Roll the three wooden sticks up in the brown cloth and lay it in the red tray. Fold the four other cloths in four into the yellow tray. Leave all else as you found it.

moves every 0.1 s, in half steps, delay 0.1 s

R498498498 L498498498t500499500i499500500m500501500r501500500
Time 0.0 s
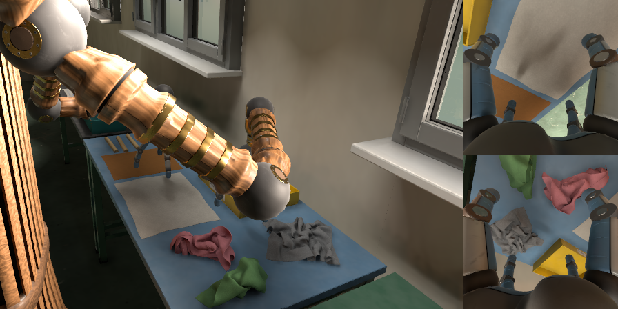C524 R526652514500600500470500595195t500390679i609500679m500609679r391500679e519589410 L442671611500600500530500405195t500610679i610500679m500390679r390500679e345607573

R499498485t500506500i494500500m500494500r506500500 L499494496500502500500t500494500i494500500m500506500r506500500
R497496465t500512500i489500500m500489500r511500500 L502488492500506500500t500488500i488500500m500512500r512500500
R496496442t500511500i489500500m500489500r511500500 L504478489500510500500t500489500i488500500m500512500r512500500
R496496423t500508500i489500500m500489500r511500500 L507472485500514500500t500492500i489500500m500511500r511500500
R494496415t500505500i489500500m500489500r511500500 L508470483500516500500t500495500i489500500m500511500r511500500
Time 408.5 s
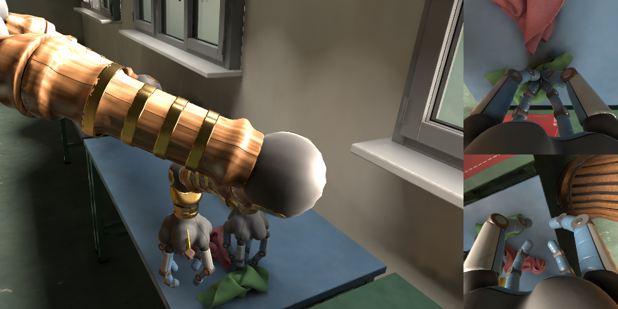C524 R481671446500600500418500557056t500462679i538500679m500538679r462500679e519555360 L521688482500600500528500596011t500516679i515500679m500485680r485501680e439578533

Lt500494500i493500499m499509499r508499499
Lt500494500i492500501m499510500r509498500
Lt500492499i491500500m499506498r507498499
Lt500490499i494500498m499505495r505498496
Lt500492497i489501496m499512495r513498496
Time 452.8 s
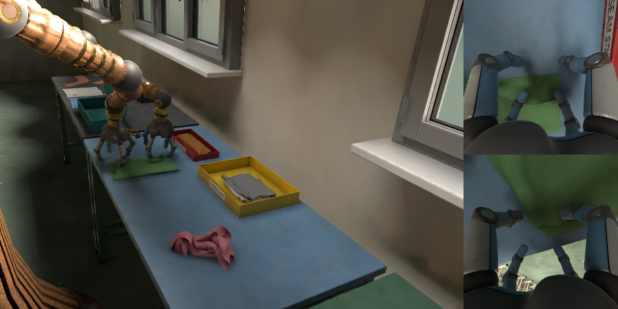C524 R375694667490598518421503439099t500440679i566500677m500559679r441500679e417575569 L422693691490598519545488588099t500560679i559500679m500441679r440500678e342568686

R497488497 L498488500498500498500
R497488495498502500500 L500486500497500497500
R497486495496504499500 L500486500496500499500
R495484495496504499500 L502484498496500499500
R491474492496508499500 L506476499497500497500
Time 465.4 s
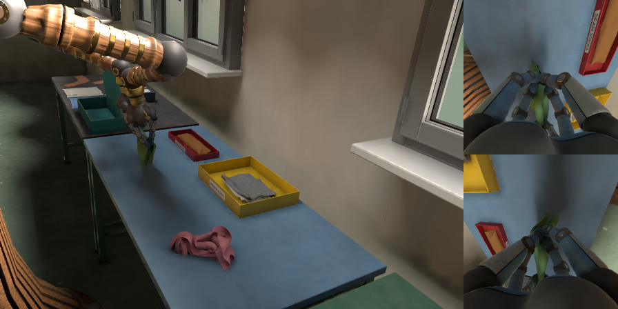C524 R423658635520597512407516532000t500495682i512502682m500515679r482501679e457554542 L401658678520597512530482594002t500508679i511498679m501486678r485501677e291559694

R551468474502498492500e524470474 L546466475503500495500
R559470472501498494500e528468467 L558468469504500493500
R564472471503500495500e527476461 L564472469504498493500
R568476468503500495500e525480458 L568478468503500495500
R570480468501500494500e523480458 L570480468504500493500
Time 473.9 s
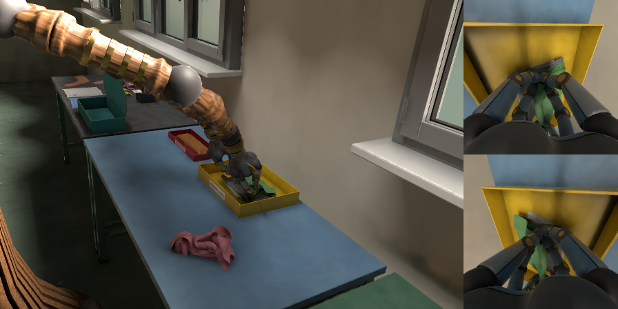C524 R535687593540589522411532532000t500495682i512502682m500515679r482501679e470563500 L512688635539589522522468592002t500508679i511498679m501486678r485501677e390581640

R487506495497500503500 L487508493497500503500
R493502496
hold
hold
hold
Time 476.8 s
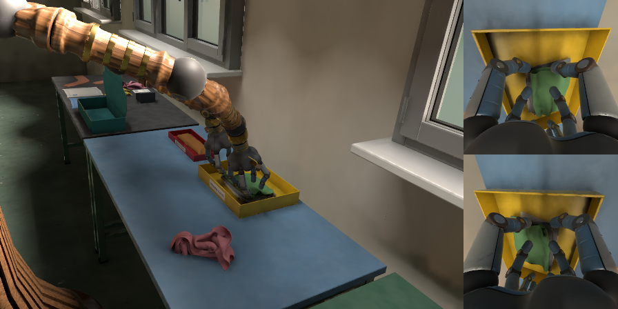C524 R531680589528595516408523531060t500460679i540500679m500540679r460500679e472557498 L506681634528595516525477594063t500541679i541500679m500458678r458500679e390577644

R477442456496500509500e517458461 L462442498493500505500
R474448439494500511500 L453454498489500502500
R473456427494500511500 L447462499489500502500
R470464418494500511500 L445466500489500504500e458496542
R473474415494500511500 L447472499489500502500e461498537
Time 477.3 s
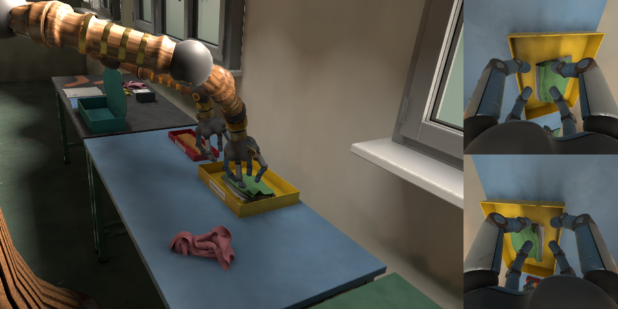C524 R524666573521597511406517530060t500460679i540500679m500540679r460500679e477545482 L494667633527596509526484595063t500541679i541500679m500458678r458500679e380575659

R477486415496500511500 L449476499489500502500
R483494417496500509500 L453482498489502504500
R487500417496500507500e493492447 L458486497489502504500
R491502418496500507500e492490451 L460488498491500502500
R491502416496500507500e490494451 L462488498491500502500
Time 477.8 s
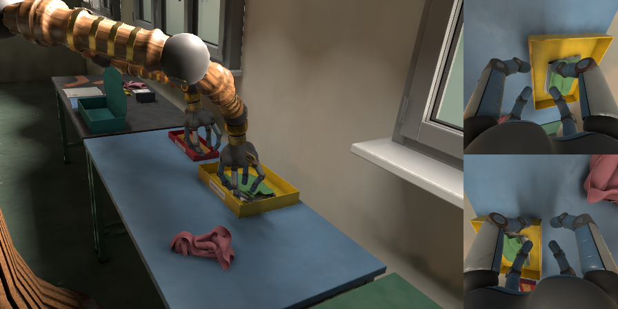C524 R519664549514599508405511529060t500460679i540500679m500540679r460500679e476539463 L482662632526597500526493596063t500541679i541500679m500458678r458500679e368576668

R492502414496500507500 L464488498491502502500
R494504413497500505500 L465488499491502502500
R494506415497500505500 L466490497491500502500
R494506415495500505500e488498463 L466490497491500502500
R495508417495500505500e486496462 L464492498491502502500
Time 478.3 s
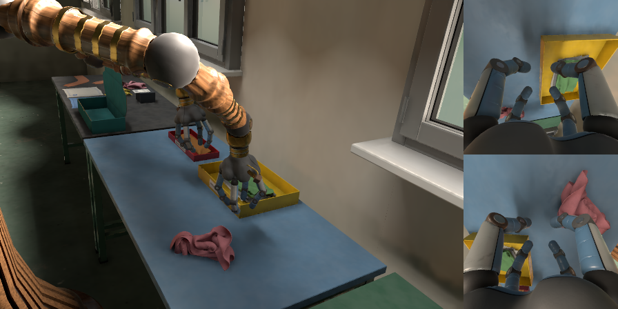C524 R518665525508600505404506529060t500460679i540500679m500540679r460500679e472537446 L472659631524597492527501596063t500541679i541500679m500458678r458500679e358578673

R495508419497500505500e484504462 L462492498489502502500
R490512420497500505500e483504464 L460490498489500502500
R490516422497500505500e484506468 L460490498490502500500
R489526426497500505500 L457492499490502500500
R491534428497500503500 L457490499490502500500e465504511
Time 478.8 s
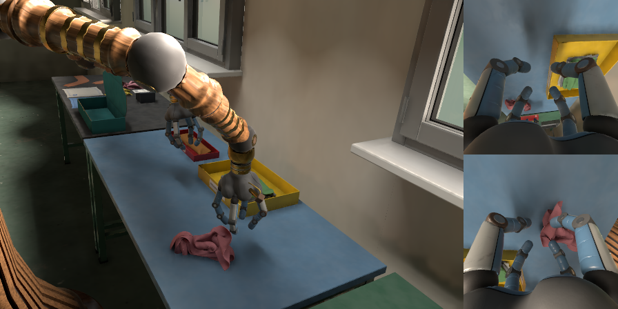C524 R516670502503600502404502528060t500460679i540500679m500540679r460500679e466536433 L462657630524596483528510595063t500541679i541500679m500458678r458500679e348581677

R489536436497500503500 L462492498490502500500
R491534447e478538477 L465494499492500500500
R492528459498500502500e474548476 L471496500494500501500
R494516472 L480496500496502501500
R497506487
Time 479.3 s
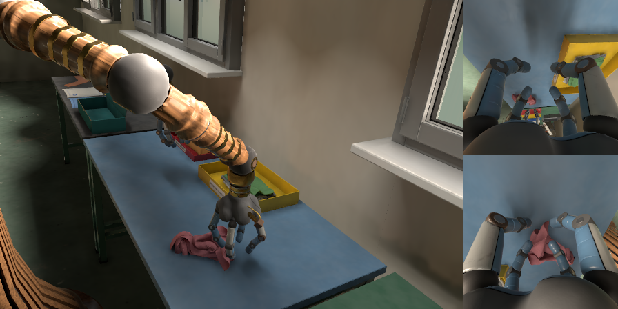C524 R514679487500600501404500528060t500460679i540500679m500540679r460500679e460544424 L453655629524594476529517594063t500541679i541500679m500458678r458500679e337583679

R497502497 L496500501
hold
hold
hold
hold
R498496500
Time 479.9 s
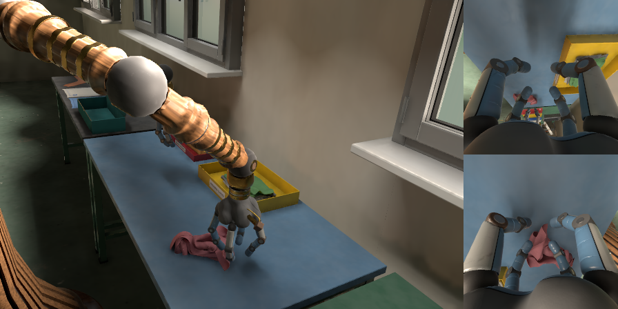C524 R514680486500600500404500528060t500460679i540500679m500540679r460500679e459545424 L453655629523594475530517594063t500541679i541500679m500458678r458500679e337583679

hold
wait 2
R496508499
R494520499
R494532501
R492538498500500500500
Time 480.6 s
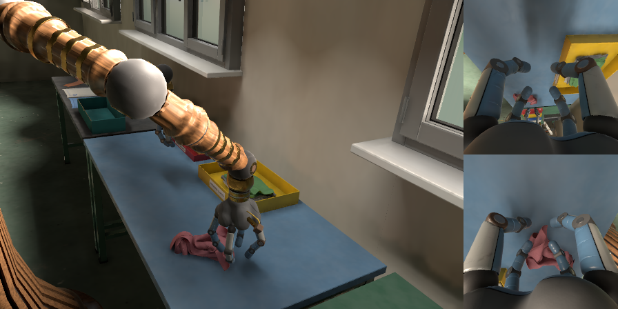C524 R514682486500600500404500528060t500460679i540500679m500540679r460500679e459547424 L453655629523594475530517594063t500541679i541500679m500458678r458500679e337583679

R490540498
R492538500
R492536498e492540510 L496498501498500500500
R492530498e485546505
R492522498e489536506
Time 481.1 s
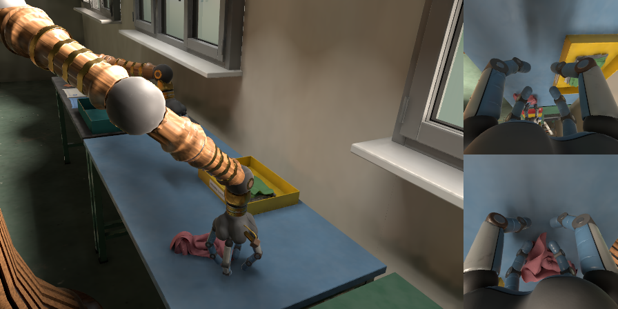C524 R513694485500600500404500528060t500460679i540500679m500540679r460500679e457557426 L453655629523594475530518594063t500541679i541500679m500458678r458500679e336583679

R494514499
R498506500
R498500502
hold
hold
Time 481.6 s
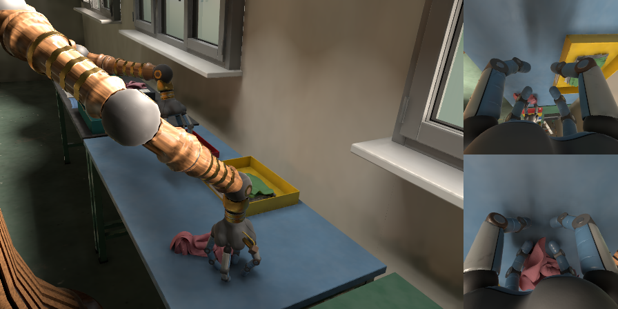C524 R512698485500600500404500528060t500460679i540500679m500540679r460500679e455561426 L452655629523594474530518594063t500541679i541500679m500458678r458500679e336583679

R496498501t500502500i497500500m500498500r502500500
R495498503t500505500i495500500m500495500r504500500
R495498505i495500500r504500500
R494496507t500505500i495500500m500495500r504500500
R494496507t500505500i495500500m500495500r504500500
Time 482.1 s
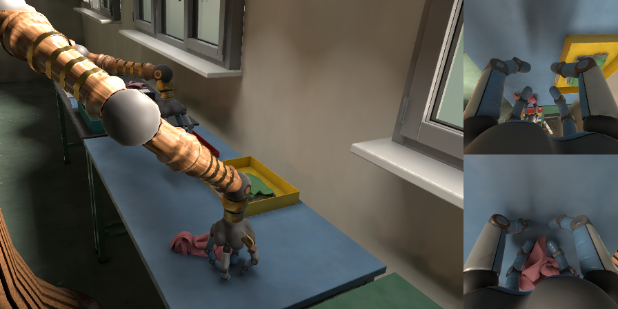C524 R512698486500600500404500528051t500465679i535500679m500536679r464500679e455561426 L452655629523594474530518594063t500541679i541500679m500458678r458500679e336583679

R497498505t500505500i495500500m500495500r504500500
R495498505t500505500i494500500m500495500r505500500
R495498505t500505500i494500500m500495500r505500500
R495498505t500505500i494500500m500495500r505500500
R495498505t500505500i494500500m500495500r505500500
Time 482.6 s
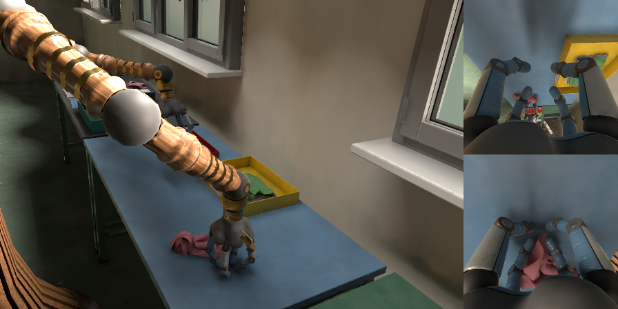C524 R511698487500600500404500528036t500473679i527500679m500529679r470500679e455562427 L452655629523594474530518594063t500541679i541500679m500458678r458500679e336583679

R495496505t500505500i494500500m500495500r505500500
R494496507t500505500i494500500m500495500r505500500
R494498507t500505500i494500499m500495500r505500500
R495498505t500505500i494500499m500494500r505500500
R495498505t500505500i494500500m500494500r505500500
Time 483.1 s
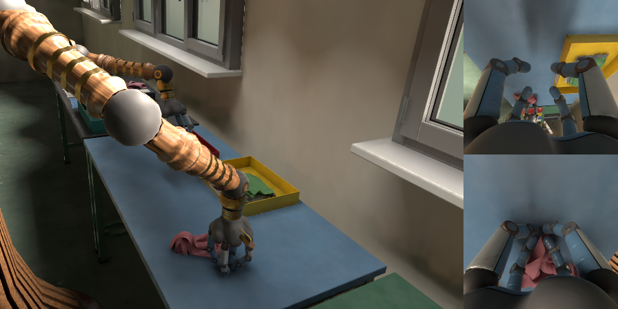C524 R510698489500600500404500528021t500481679i518500679m500521679r477500679e456562427 L452655629523594474530518594063t500541679i541500679m500458678r458500679e336583679

R495498505t500505500i495500500m500494500r505500500
Rt500505500i495500500m500494500r506500500
Rt500505500i494500500m500494500r506500500
Rt500505500i494500500m500493500r506500500
Rt500506499i493500499m500493499r506500499
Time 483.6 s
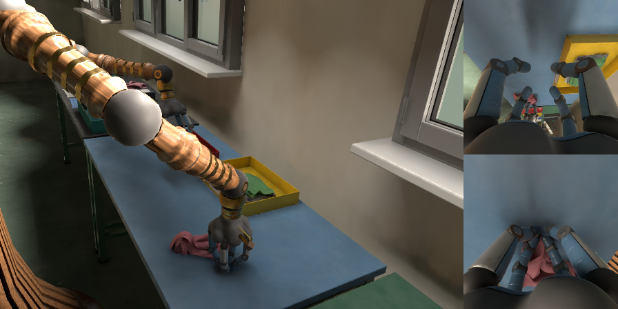C524 R510698489500600500404500528006t500488680i512500680m500513680r485500680e456562427 L452655629523594474530518594063t500541679i541500679m500458678r458500679e336583679

Rt500507499i491500500m500491500r508500499
Rt500508499i490500499m500490499r509501498
Rt500509499m500489498r511501499
Rr512501499
Rt500511494i487500494m500487494r512502493
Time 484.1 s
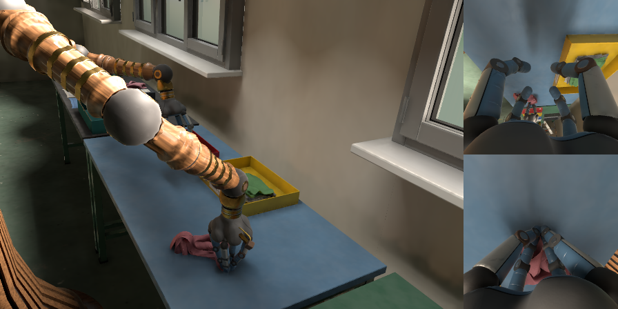C524 R510697489500600500404500528002t500490683i511500684m500511684r487498684e456562427 L452655629523594474530518594063t500541679i541500679m500458678r458500679e336583679

Rt500514493i481500491m500481491r516502489
Rt500516492i478500489m499478489r519502487 L498498500
R498500502r519502489
R498490502
R498476500
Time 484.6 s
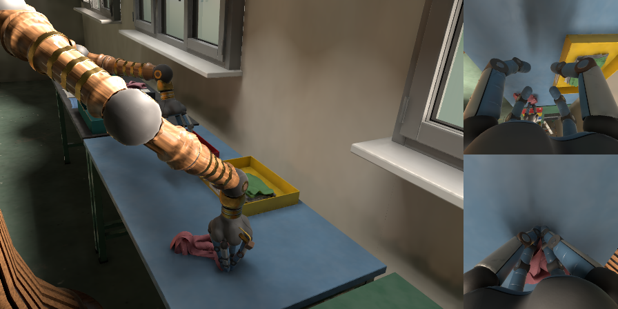C524 R510697490500600500404500528000t500491683i510500684m500511684r488498682e456562427 L452655629523594474530518594063t500541679i541500679m500458678r458500679e336583679

R498462500
R496450501
R496446501e506466489
R495446503500500498500e506466489
R494448507502500498500e503470488
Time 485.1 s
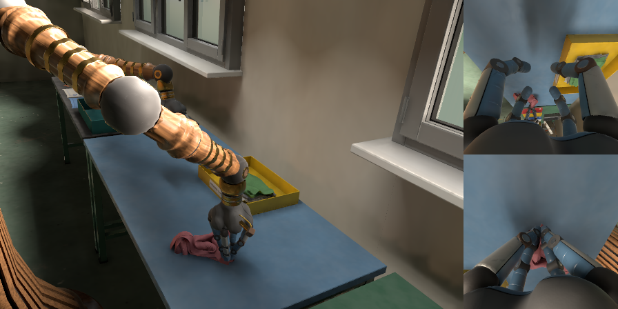C524 R510685490501600500404501528000t500491683i510501684m500511684r488498682e456554423 L452655629523594474530518594063t500541679i541500679m500458678r458500679e336583679

R492450507503500497500e501472488
R490450508503500497500
R489450512503500497500
R489454514503500497500
R489460514
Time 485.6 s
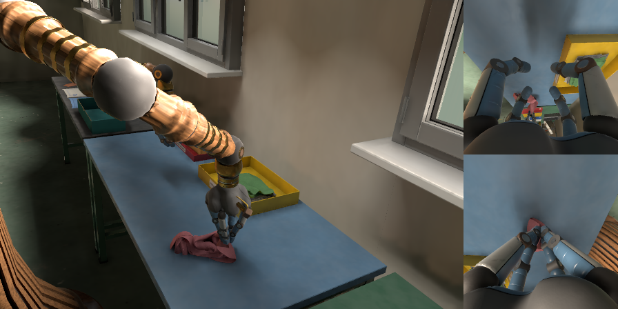C524 R508672492505600503404504528000t500491683i510501684m500511684r488498682e455545418 L453655629523594474530518594063t500541679i541500679m500458678r458500679e336583679

R490470510500500498500
R492478507500500498500
R495488505
hold
hold
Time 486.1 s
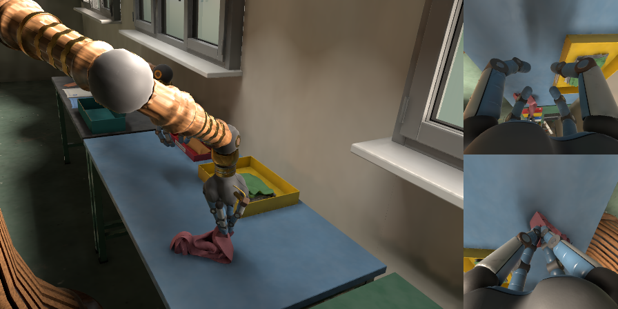C524 R507666494506600503404505528000t500491683i510501684m500511684r488498682e454541416 L453655629523594474530518594063t500541679i541500679m500458678r458500679e336583679

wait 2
R493482503500500498500 L496496499498500498500
R492466509 L496494499495500497500
R489452512503500497500e501472494 L495490497489500496500
R487442514503500495500e500464492 L495488497487500493500
R486438516503500495500 L493486494487500493500
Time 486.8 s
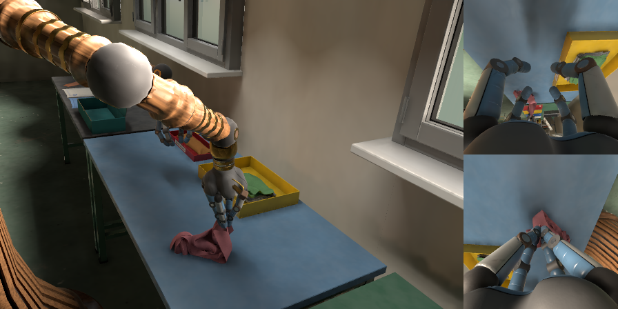C524 R505660496508600505404506529000t500491683i510501684m500511684r488498682e454537414 L452654628525592470530522593063t500541679i541500679m500458678r458500679e334585679

R486440517503500495500 L493488494485500493500
R486440517503500495500 L495488495485500493500
R488440516503500497500 L497488495487500493500
R488440518503500497500 L495488493487500493500
R486440519503500495500e500464498 L495488493485500495500
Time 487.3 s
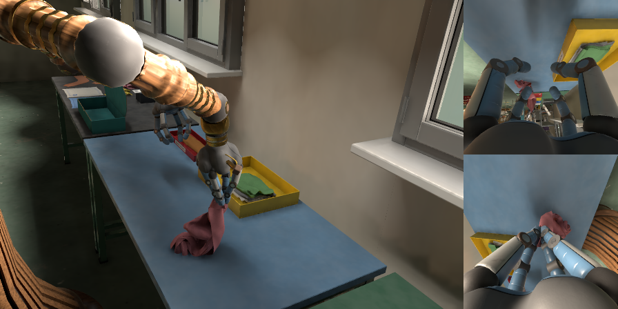C524 R503643500513599507405511529000t500491683i510501684m500511684r488498682e452528410 L452650626531586459532531589063t500541679i541500679m500458678r458500679e328589678

R486440519503500495500 L493488494485500495500
R484442519503500497500 L493488492487502493500
R486440519503500497500 L494486491487502493500
R486442519503500495500 L495488493487500493500
R486442519503500495500 L496488491489500494500
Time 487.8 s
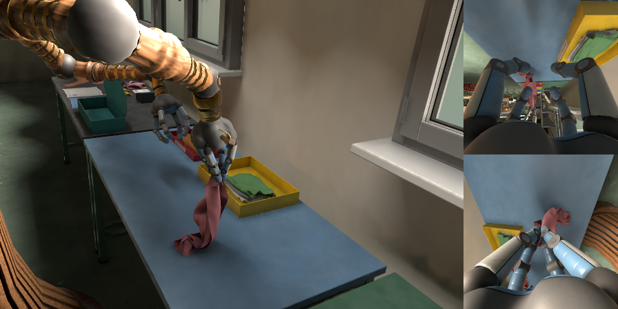C524 R499626505518598510406515529000t500491683i510501684m500511684r488498682e450518408 L451647623536578448535541584063t500541679i541500679m500458678r458500679e322594675

R486440519503500495500 L494486491489500496500e493506492
R485438521503500495500 L493486492489500496500
R483438521503500495500 L494488491489502496500
R483440521503500495500 L494488489489502494500
R485440521503500495500e501466506 L494486489489502494500
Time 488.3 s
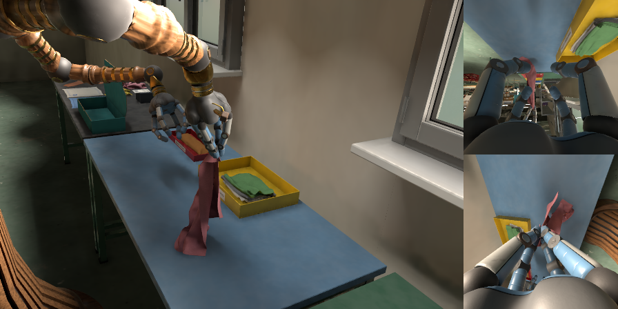C524 R496610511524596513407519530000t500491683i510501684m500511684r488498682e449510407 L451643620539570440537548579063t500541679i541500679m500458678r458500679e319597672

R485440521503498495500e500462508 L494486489489500496500
R485442523503498495500 L494488489489500496500
R482444525503500495500 L494488489487502495500
R482446527503500495500 L494488489489502496500
R482448527503500495500 L495488487489500494500
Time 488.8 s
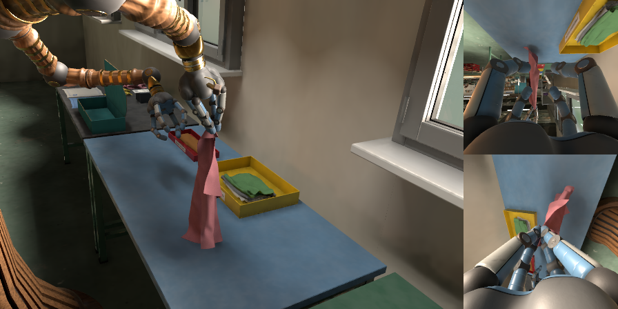C524 R492593517529594516408524530000t500491683i510501684m500511684r488498682e448501408 L450639617542561432541554573063t500541679i541500679m500458678r458500679e316601669

R482450529503500495500 L494488489489500494500
R479452530503500495500e508474518 L493488486489502496500
R479454532503500495500e510472521 L495490487489502496500
R476456536503500497500e513476523 L497490487489502496500
R476458538503500497500e516478528 L495488487491502496500
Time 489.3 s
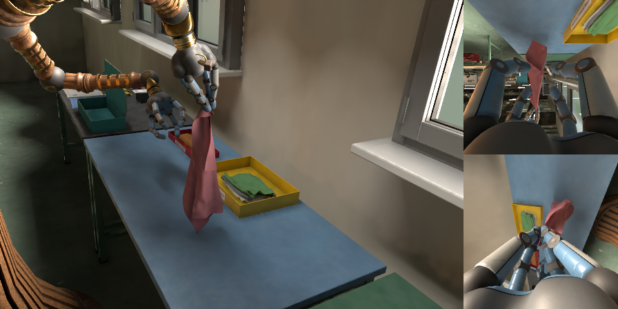C524 R488580526534592518409528531000t500491683i510501684m500511684r488498682e448493412 L449636613544551426544560567063t500541679i541500679m500458678r458500679e314605664

R475460542503500495500e518478530 L495490487491502496500
R472460543503500495500 L495490487489502496500
R472462545503500497500 L495490485489502496500
R472464547503498497500 L497490483491502496500
R472468543503498495500e527502538 L497492485493502494500
